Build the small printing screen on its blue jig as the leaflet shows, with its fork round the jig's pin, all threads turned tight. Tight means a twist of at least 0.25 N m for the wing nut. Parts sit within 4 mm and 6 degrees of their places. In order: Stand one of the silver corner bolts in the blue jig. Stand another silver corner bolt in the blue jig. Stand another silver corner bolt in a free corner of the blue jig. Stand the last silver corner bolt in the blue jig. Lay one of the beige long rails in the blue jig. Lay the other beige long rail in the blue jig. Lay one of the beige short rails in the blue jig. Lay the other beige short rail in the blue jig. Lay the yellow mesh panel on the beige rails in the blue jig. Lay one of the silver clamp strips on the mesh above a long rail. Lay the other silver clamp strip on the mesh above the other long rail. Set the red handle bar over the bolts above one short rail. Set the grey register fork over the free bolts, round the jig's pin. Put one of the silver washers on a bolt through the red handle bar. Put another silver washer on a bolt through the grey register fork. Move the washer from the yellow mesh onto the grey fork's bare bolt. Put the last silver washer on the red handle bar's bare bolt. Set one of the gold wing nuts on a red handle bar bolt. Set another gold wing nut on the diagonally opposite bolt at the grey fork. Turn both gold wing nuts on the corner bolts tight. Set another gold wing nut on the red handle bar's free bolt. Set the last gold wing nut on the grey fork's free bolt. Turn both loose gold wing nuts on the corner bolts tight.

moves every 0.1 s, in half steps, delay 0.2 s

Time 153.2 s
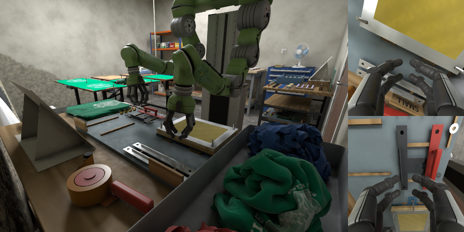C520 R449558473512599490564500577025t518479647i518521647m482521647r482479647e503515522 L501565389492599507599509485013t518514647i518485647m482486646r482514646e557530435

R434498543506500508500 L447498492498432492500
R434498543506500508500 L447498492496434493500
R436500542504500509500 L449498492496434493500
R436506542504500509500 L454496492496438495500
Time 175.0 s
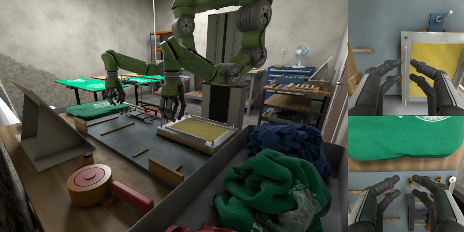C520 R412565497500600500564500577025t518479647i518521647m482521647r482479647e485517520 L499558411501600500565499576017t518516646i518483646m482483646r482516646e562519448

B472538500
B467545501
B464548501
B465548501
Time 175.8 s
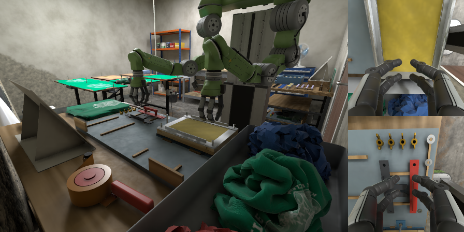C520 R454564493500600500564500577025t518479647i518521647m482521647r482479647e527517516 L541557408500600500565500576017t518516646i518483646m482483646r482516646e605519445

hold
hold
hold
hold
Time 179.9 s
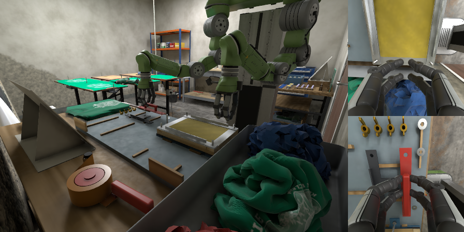C520 R459562494499600500565501576009t518488646i518513646m482513646r482487646e531519516 L551551402495600494564508576006t518511646i518488646m482488646r482511646e614517446

R538456464501518497500 L543448443479500517500t500499500i500501500m500501500r500499500
R561480443500530500500 L545448442479500517500t500494498i500508497m500508497r500492497
R576494432500536500500 L546452444479500517500t500503501i500497502m500497502r500504502
R579496430499538498500 L546450444479500517500i500497502m500498502r500503502
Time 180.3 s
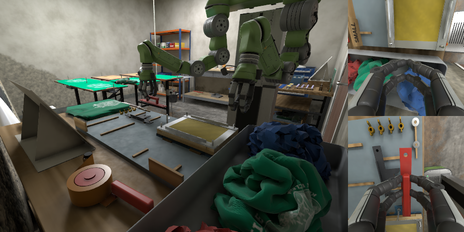C520 R467554487499600500574500567009t518488646i518513646m482513646r482487646e534518514 L559540389482596479562527574000t518507645i518493645m482493645r482506645e620518447

R579498430499540498500 L545450442479500517500
R578498428499538498500 L543450443478500515500t500501501
R580500427499538498500 L541450447478500515500
R578498428499540498500 L540450449481500516500
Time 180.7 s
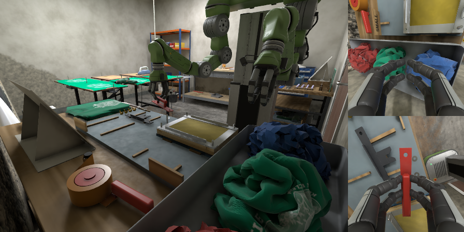C520 R484553471499600501590500543009t518488646i518513646m482513646r482487646e543519512 L568530376470589465557546568003t518510646i518491646m482491646r482509647e625521446

R578498428499540498500 L536454456483500515500
R578498428499538498500 L531460463486498512500
R579500430500538500500 L523474473488500508500
R579498430498538501500 L515486481492500506500
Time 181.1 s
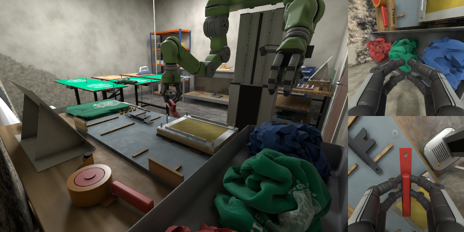C520 R500553455500600501599500515009t518488646i518513646m482513646r482487646e547518509 L575520366461580455552560561003t518510647i518491647m482491647r482509647e627522444

R579498430497540499500 L510496488494500505500
R577498429497540499500 L506498495
R577498429499540498500
R578496428499540498500
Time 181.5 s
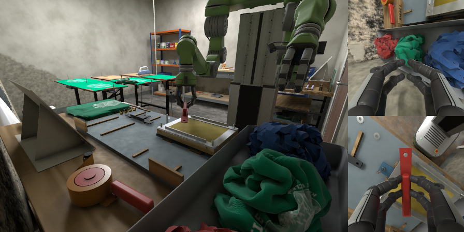C520 R517554439499600501599501486009t518488646i518513646m482513646r482487646e550519503 L578518362458577451549564558003t518510647i518491647m482491647r482509647e628523443

R578498428497538499500
R577498429497538499500
R576502432497538499500
R571506436497536499500
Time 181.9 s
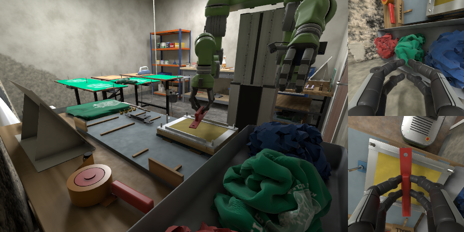C520 R534554424499600502591501458009t518488646i518513646m482513646r482487646e553518493 L578518362458577451549564559003t518510647i518491647m482491647r482509647e628523443

R559512447497530499500
R546516457497524499500
R528512475497516499500
R512504488
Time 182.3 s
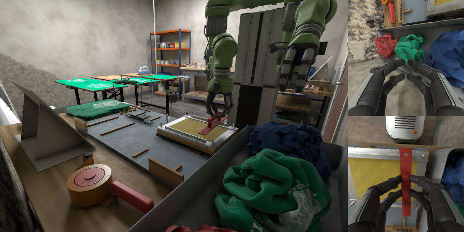C520 R547557411500600501579501438009t518488646i518513646m482513646r482487646e556521482 L578518362458577451549564559003t518510647i518491647m482491647r482509647e628523443

R505500497497502499500
Re500464509
Re500462509
Re500460509
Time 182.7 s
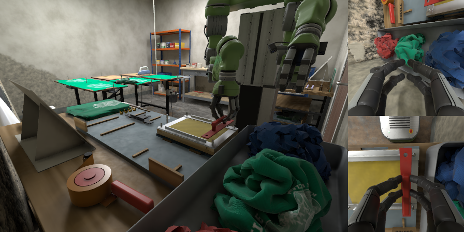C520 R549558409500600501577500436009t518488646i518513646m482513646r482487646e557522481 L578518362458577451549564559003t518510647i518491647m482491647r482509647e628523443

Re500460509
hold
R497498504
R495498504 L498498505
Re500460509
Re502460508
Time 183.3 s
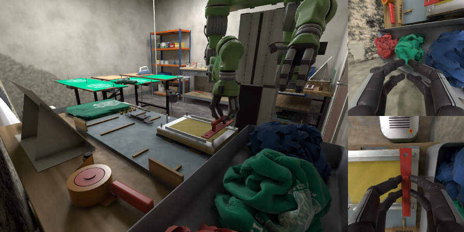C520 R549558409500600500577500436009t518488646i518513646m482513646r482487646e556522481 L578518362458577451549564559003t518510647i518491647m482491647r482509647e628523443

Re502460508
Re502460508
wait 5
R504498500
R509498496
R517498489
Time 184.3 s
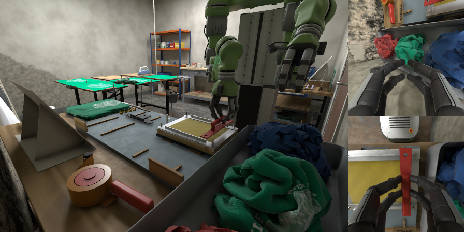C520 R549558409500600500577500436009t518488646i518513646m482513646r482487646e557522481 L577518363458577451549564559003t518510647i518491647m482491647r482509647e628523443

R522498485e506486486 Le499502498
R520498486500498500500e505486487
R513498491e503488492 Le498504496
Re500496496
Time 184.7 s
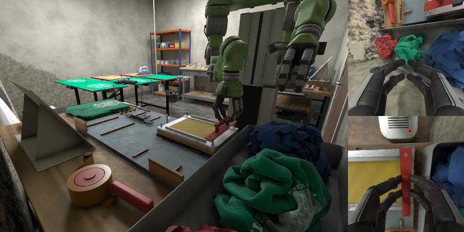C520 R553558406500600501577501436009t518488646i518513646m482513646r482487646e558520479 L578518363458577451549564559003t518510647i518491647m482491647r482509647e628524443

R502502504
R499506503
R499508503
R499506503
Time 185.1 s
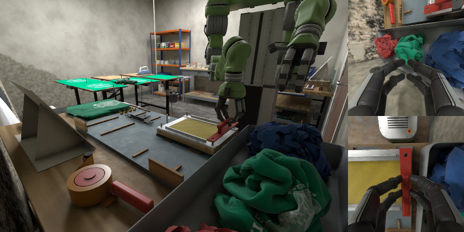C520 R554559405500600501577500436009t518488646i518513646m482513646r482487646e558520478 L577518363458577451549564559003t518510647i518491647m482491647r482509647e627524443

R499506503
hold
hold
hold
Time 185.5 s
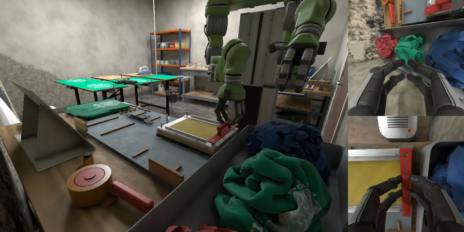C520 R553561405500600501577500436009t518488646i518513646m482513646r482487646e558521479 L578518363458577451549564559003t518510647i518491647m482491647r482509647e627524443

R500504504499500498500 Le495510489
R500512504t500518491i500473485m500473485r500527485
R499514503t500506497i500490496m500490496r500510496
R498506501499500498500t500499500i500501500m500501500r500499500
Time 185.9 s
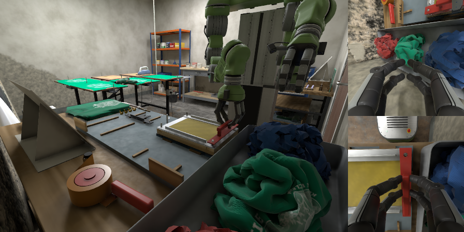C520 R554562406501600501577500436010t518488646i518513646m482513646r482487646e558523479 L578518363458577451549564559003t518510647i518491647m482491647r482509647e627526442

R499502503t500499500i500501500m500501500r500499500
R502500504t500499500i500501500m500501500r500499500
Rt500498500i500501500m500501500r500499500
Rt500495500i500505500m500505500r500494500
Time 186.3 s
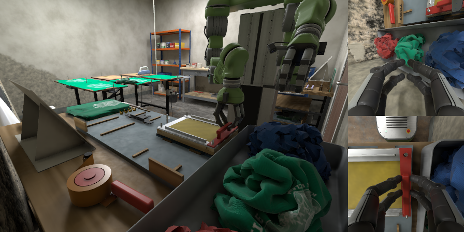C520 R553564405502600500577499436015t518485646i518516647m482515647r482485647e558524479 L578518363458577451549564559003t518510647i518491647m482491647r482509647e627525442

R499498503t500493500i500506500m500506500r500493500
Rt500495500r500495500
hold
hold
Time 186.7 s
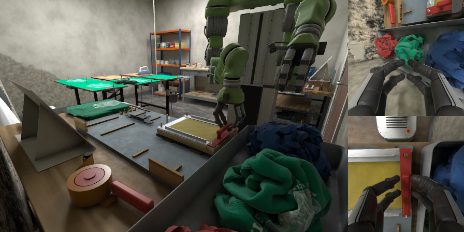C520 R554564406502600500577499436026t518479646i518521647m482521647r482479647e558524479 L578518363458577451549564559003t518510647i518491647m482491647r482509647e627525442

R499482503
R496466506500502500500t500502500i500497500m500496500r500504500
R477468518500510500500t500505500i500495500m500494500r500506500
R453480532500522500500i500495500m500494500
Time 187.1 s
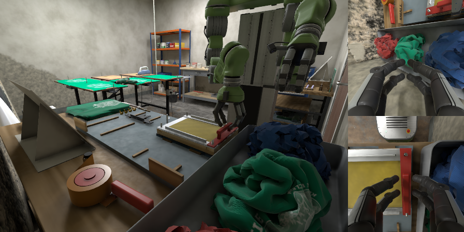C520 R553560406502600500577499436027t518479646i518521647m482521647r482479647e558522479 L578518363458577451549564559003t518510647i518491647m482491647r482509647e627525442

R421490548500536500500t500505500i500495500r500504500
R397496562501546502500t500503499i500494498m500494498r500506498
R385500570501552502500t500510496i500485494m500484494r500516494 L499498503
R384500572500554500500t500502500i500497499m500497499r500503499
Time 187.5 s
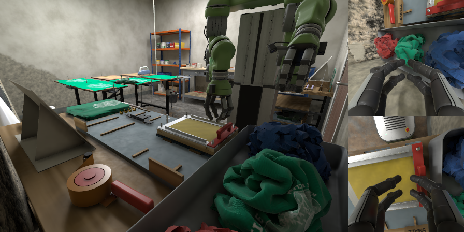C520 R538557415501600500559499419014t518485646i518515646m482514647r482485647e552522486 L578518363458577451549564559003t518510647i518491647m482491647r482509647e627525442

R384500572500554500500t500505499i500493498m500494498r500507498
R383500571503552501500t500496502i500507503m500508502r500493502
R383498571503552501500m500507502r500493502
R383500571501554502500
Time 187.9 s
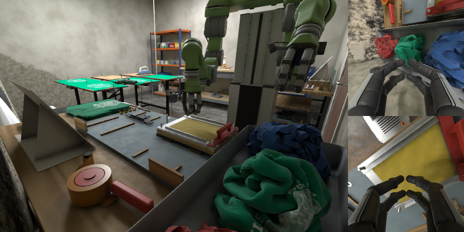C520 R513558430502600499523499403002t518490645i518508644m482508644r482492644e545523494 L577518363458577451549564559003t518510647i518491647m482491647r482509647e627525441

R383500571501554502500
R383498571501554502500
R383498571501554502500
R383498571502554504500
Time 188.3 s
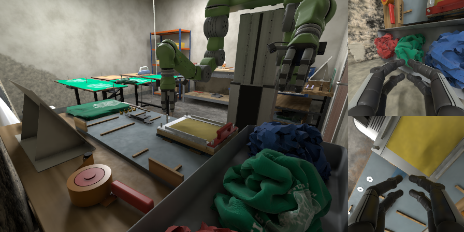C520 R487558445502600499483499401012t518486646i518514646m482514646r482486646e536523498 L577518363458577451549564559003t518510647i518491647m482491647r482509647e627525441

R390498567502550504500
R398502561501546502500
R417522549501538502500
R439542539501528502500
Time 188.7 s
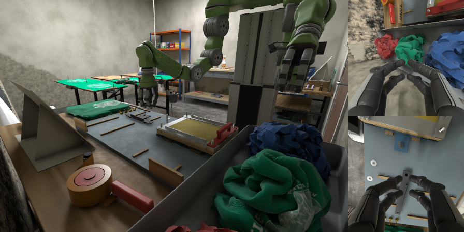C520 R463558459501600499448500415012t518486646i518514646m482514646r482486646e523523500 L577518363458577451549564558003t518510647i518491647m482491647r482509647e627525441

R463554525501518502500
R481552511
R496538502499502503500
R503520501
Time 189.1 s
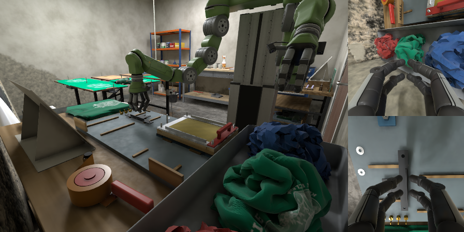C520 R454569465501600500436501423012t518486646i518514646m482514646r482486646e518526502 L577518363458577451550564558003t518510647i518491647m482491647r482509647e627525442

R503508501
hold
hold
hold
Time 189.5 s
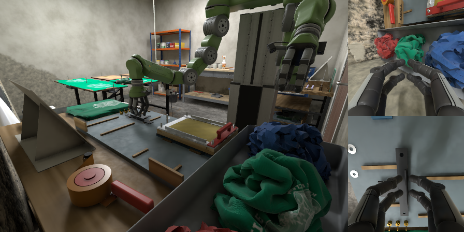C520 R454572465500600499436500423012t518486646i518514646m482514646r482486646e519528502 L577518363458577451550564558003t518510647i518491647m482491647r482509647e627525442

hold
hold
R506496499
hold
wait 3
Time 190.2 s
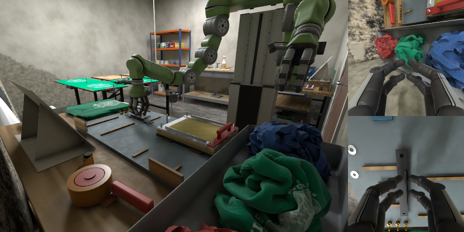C520 R454572465500600499436499423012t518486646i518514646m482514646r482486646e519528502 L577518363458577451550564559003t518510647i518491647m482491647r482509647e627525442

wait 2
R501512502
R499526503503502501500t500502500i500498500m500498500r500502500
R501526502t500504500i500496500m500496500r500504500
R500518500t500504500i500496500
R503510501t500504500i500496500m500496500r500504500
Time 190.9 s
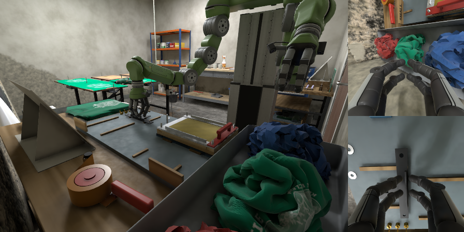C520 R454575465500600501435500424010t518487646i518513646m482514646r482486646e520529502 L577518363458577451549564558003t518510647i518491647m482491647r482509647e627525442

Rt500504500i500496500m500496500r500504500
Rt500504500i500496500m500496500r500504500
Rt500499500i500501500m500500501r500504500
Rt500503498i500493497m500494497r500505497
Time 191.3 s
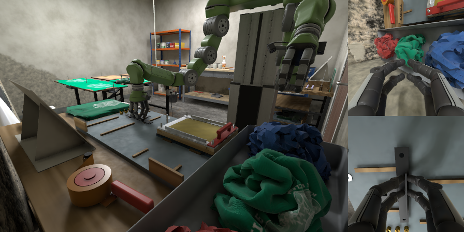C520 R454577465500600501435500424002t518492646i518510647m482509647r482491646e520529502 L577518363458577451549564558003t518510647i518491647m482491647r482509647e627525442

Rt500513493i500479489m500480489r500519490
R501496502t500522488i500468480m500469480r500530481
R501482502t500524486i500466478m500466478r500533478
R503464501
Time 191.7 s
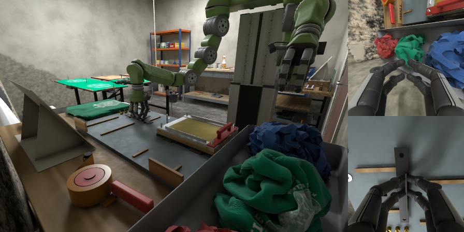C520 R454577465500600501435500424000t518493645i518508646m482508646r482493646e520529502 L577518363458577451550564559003t518510647i518491647m482491647r482509647e627525441

R502444499
R503434501500498500500
R506432499500494500500
R512436497500490500500
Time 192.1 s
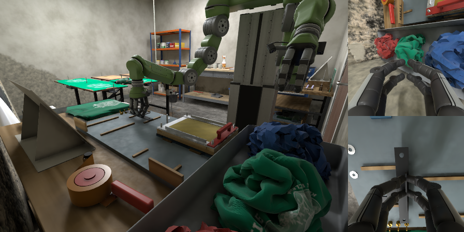C520 R454569465499600500435500424000t518494645i518507646m482507646r482494645e519526501 L577518363458577451550564558003t518510647i518491647m482491647r482509647e627525442

R527456491500476500500
R543478488502462499500
R551492486502456499500
R553496485500454500500
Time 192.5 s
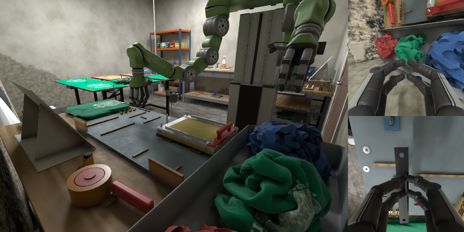C520 R458558464499600500446499416000t518494645i518507646m482507646r482494645e521523501 L577518363458577451550564559003t518510647i518491647m482491647r482509647e627525442

R553498485500454500500
R552498483502452499500
R550500484502452499500
R551500486500454500500
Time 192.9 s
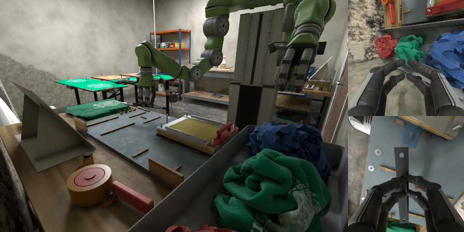C520 R469557460499600500478500403000t518494645i518507646m482507646r482494645e529523502 L577518363458577451549564559003t518510647i518491647m482491647r482509647e627525441

R553498485499454498500
R553498485499454498500
R553498485500454500500
R552498483500452500500
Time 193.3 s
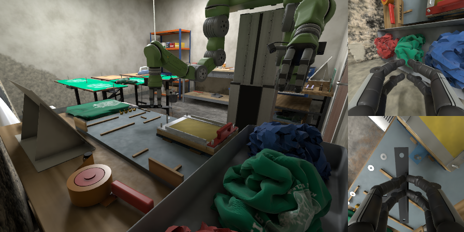C520 R480557456499600500513500401000t518494645i518507646m482507646r482494645e536523503 L577518363458577451550564559003t518510647i518491647m482491647r482509647e627525441

R550498484500454500500
R551500486500454500500
R551504486500454500500
R550508484500456500500
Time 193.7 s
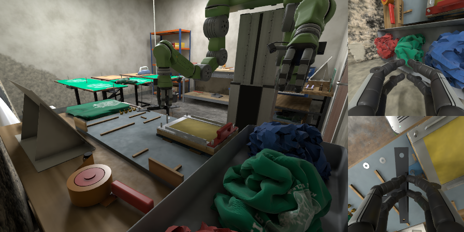C520 R491557453499600500546500411000t518494645i518507646m482507646r482494645e542523505 L577518363458577451549564559003t518510647i518491647m482491647r482509647e627525441

R543514488500462500500
R534518492500468500500
R522514496499480498500
R512506497499490498500
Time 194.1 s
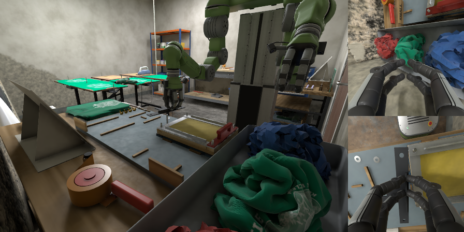C520 R500560450499600500571501430000t518494645i518507646m482507646r482494645e547524507 L577518363458577451549564559003t518510647i518491647m482491647r482509647e627525441

Ri500466477m500468479r500532479
hold
R501498502
hold
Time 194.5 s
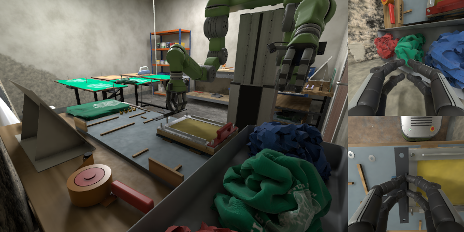C520 R502562449500600499576500435000t518494645i518507646m482507646r482494645e547525507 L577518363458577451549564559003t518510647i518491647m482491647r482509647e627525441

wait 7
R500500504
hold
R501498502
hold
hold
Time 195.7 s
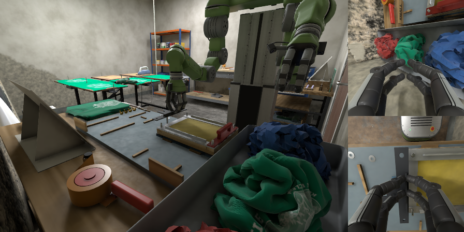C520 R502562449500600499576500435000t518494645i518507646m482507646r482494645e547525507 L577518363458577451549564559003t518510647i518491647m482491647r482509647e627525441

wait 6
R505500497501498502500
R510502493
R518502487503498501500e505492496 Le499502498
R523502484503498501500t500523486m500468480e506486495 Le499504498
R522504485e505490496 Le499504498
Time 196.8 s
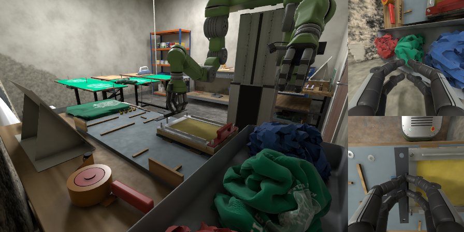C520 R504562448499600500577501436000t518494645i518507646m482507646r482494645e547524506 L577518363458577451549564559003t518510647i518491647m482491647r482509647e627526441

R515502490e503496496 Le499504498
R507502496500500500500
R503502501
R501506502
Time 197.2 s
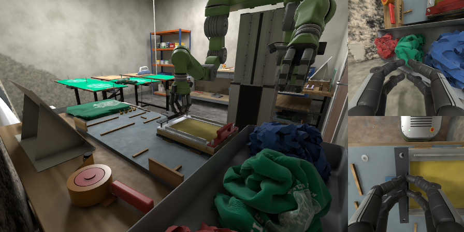C520 R507563445499600502577502436000t518494645i518507646m482507646r482494645e548523506 L577518363458577451549564559003t518510647i518491647m482491647r482509647e627526441

R501508502
R501508502
R501506502
hold
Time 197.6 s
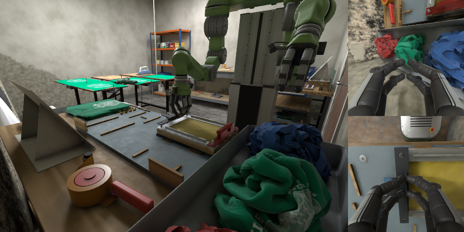C520 R507565445499600502577502436000t518494645i518507646m482507646r482494645e549524506 L577518363458577451549564559003t518510647i518491647m482491647r482509647e627526441

hold
hold
R501506502501500502500
R501514502t500518490i500473484m500475487r500525486
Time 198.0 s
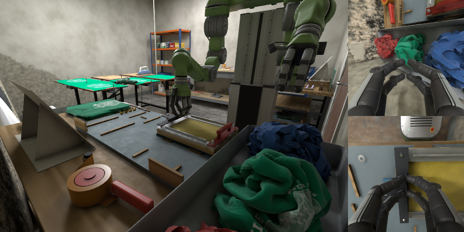C520 R507566445499600502577502436000t518494645i518507646m482507646r482494645e549524506 L577518363458577451549564559003t518510647i518491647m482491647r482509647e627526441

R501514502t500506497i500490496m500491496r500509496
R501508502t500499500i500501500m500501500r500499500
R501504502t500499500i500501500
Rt500499500i500502500m500501500r500499500
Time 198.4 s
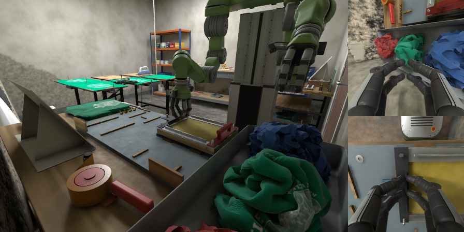C520 R507569445498600502577503436000t518492646i518508646m482508646r482492646e549526506 L577518363458577451549564559003t518510647i518491647m482491647r482509647e627526441

Rt500498500i500502500m500502500r500499500
Rt500494500i500505500m500506500r500494500
Rt500494500i500506500m500506500r500492500
Rt500495500
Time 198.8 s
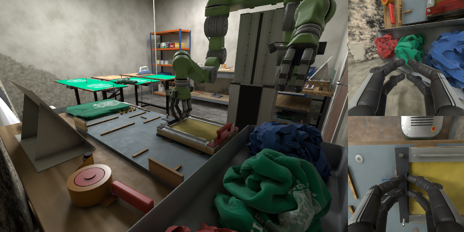C520 R507569445498600502577503436007t518489646i518512646m482511646r482490646e549526506 L577518363458577451549564559003t518510647i518491647m482491647r482509647e627526441

hold
hold
R501482502t500499501
R501468502r500500501
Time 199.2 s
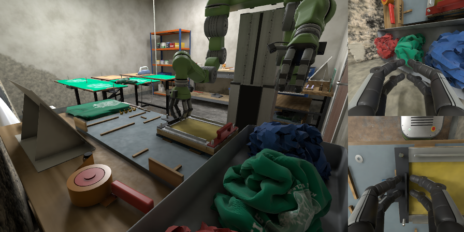C520 R507569445498600502577503436016t518484646i518516646m482516646r482484646e549526506 L577518363458577451549564559003t518510647i518491647m482491647r482509647e627526441

R501462502499500498500
R501464502496500495500
R501478502
R501492502
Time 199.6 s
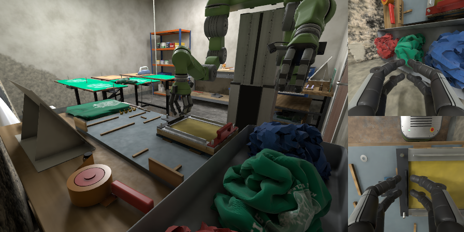C520 R507562444500600501577501436017t518483647i518516646m482516646r482483647e548522506 L577518363458577451549564559003t518510647i518491647m482491647r482509647e627526441

hold
hold
Rt500497501i500503501m500503501r500497501
Rt500484504i500517504m500517504r500484504
Rt500467505i500537505m500537505r500463505
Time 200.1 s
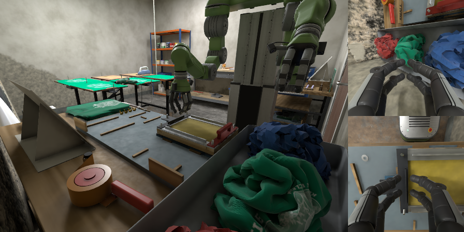C520 R507561444500600500577500436018t518483647i518517647m482516647r482483647e548522506 L577518363458577451549564559003t518510647i518491647m482491647r482509647e627526441

Rt500455500i500544501m500545501r500454500
Rt500463496i500540495m500541495r500459495
Rt500477495
Rt500488497
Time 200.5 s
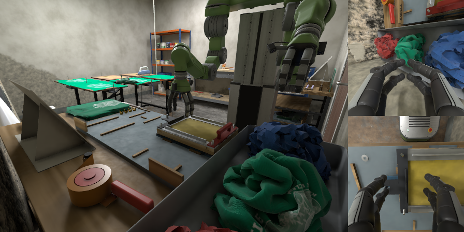C520 R507561444500600500577500436109t518437650i518562650m482562650r482437650e548522506 L577518363458577451549564559003t518510647i518491647m482491647r482509647e627526441

Ri500505499m500504499
Rt500497499i500502500
Rt500500499
R502498504t500507500i500493500m500493500r500506500
